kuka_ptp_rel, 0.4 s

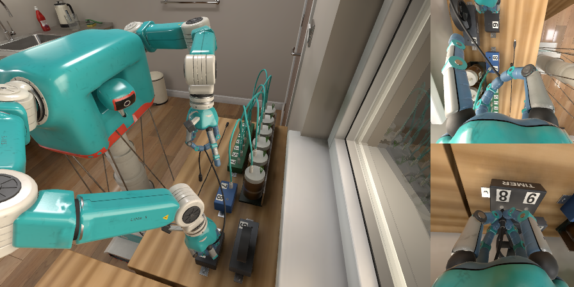R joints 77 60 -98 92 81 -51 2, 521 -309 70, 21 3 -98, 62 77 15, 7, tips 0 -10 123, 10 0 123, 0 11 123, -10 0 122. L joints 103 10 -77 64 102 -74 120, 458 -133 268, 5 -24 -97, -70 -70 14, 0, tips 0 6 111, 78 0 121, 0 -7 111, -83 0 119. Torso joints 472. Base. Camera 628 -539 672, -24 72 -66, 96 29 -4

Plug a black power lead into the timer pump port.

R: PTP_REL {A1 -1.04, A2 -1.45, A3 0.03, A4 -2.27, A5 0.80, A6 0.11, A7 -1.37}
R: GRIP(0.0)
